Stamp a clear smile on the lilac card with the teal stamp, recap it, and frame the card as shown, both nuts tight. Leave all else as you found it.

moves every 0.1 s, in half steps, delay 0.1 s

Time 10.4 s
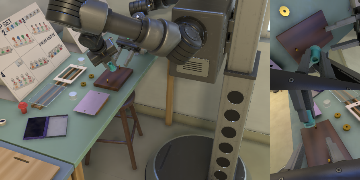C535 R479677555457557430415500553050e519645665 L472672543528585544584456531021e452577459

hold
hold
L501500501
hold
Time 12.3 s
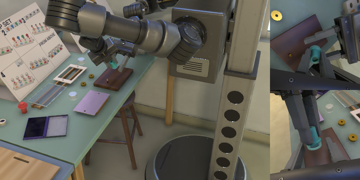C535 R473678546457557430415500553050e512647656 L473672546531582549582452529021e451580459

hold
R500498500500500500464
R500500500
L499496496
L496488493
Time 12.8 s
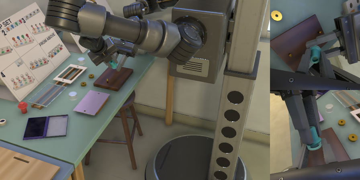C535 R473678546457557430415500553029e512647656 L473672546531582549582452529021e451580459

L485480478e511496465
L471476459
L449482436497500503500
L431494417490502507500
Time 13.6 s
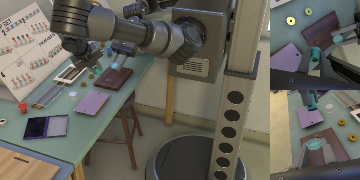C535 R473678546457557430415500553029e512647656 L456668525526587542585459533021e458577443

L413518400478500512500
L409520402477500513500
L408522403478500515500
L409522404478500515500
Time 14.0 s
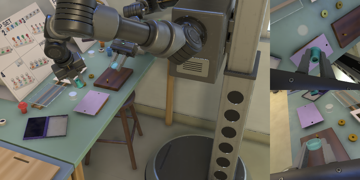C535 R473678546457557430415500553029e512647656 L440671506519593530588470537021e461574440

L409524404480500513500
L409524404480500513500
L410524406478500512500
L414520410478500515500
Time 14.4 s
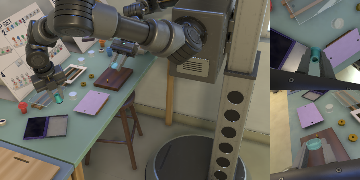C535 R473678546457557431415500553029e512647656 L422676488511598518590482540021e460574442

L428516425478500515500
L447512443478500515500
L469508466483500511500
hold
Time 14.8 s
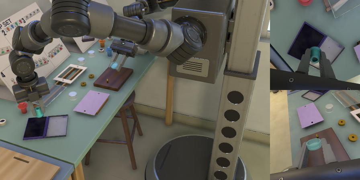C535 R473678546457557431415500553029e512647656 L408679473503600505591495542021e457576447

hold
L500498500499500501500
hold
hold
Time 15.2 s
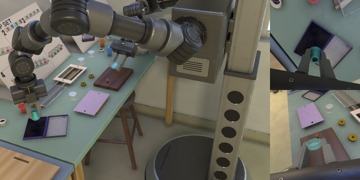C535 R473678546457557430415500553029e512647656 L407680471500600500591500542021e456575449

L500518500
L500534500
L499544499
L499540499
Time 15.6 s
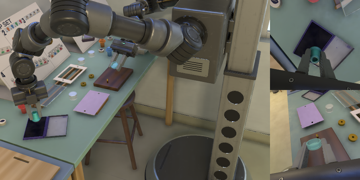C535 R473678546457557430415500553029e512647656 L407682471500600500591500542021e455577449

L500530500
L501520501
hold
hold
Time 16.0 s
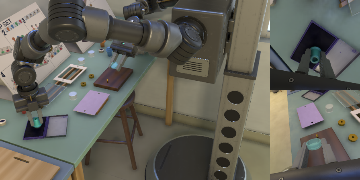C535 R473678546457557430415500553029e512647656 L406688471500600500591500542021e453581449

L501494499
L504476502
L521450514
L541432530
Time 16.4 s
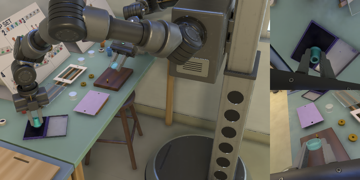C535 R473678546457557430415500553029e512647656 L406687471500600500591500542021e454580449

L569446551
L589474567e519480485
L602498575e506500486
L602504575
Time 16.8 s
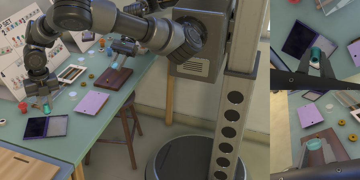C535 R473678546457557430415500553029e512647656 L418678480499600500591501542021e459572447

L603504576
L603504576e490498528
L599504575e485506531
L589506564e483504538
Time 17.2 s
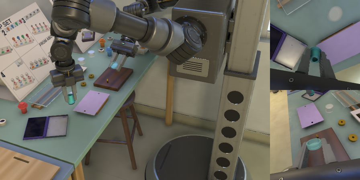C535 R473678546457557430415500553029e512647656 L438678494499600500591501542021e459571449

L567504549e487498539
L547502533e489504524
L522500518e493508510
L508500506
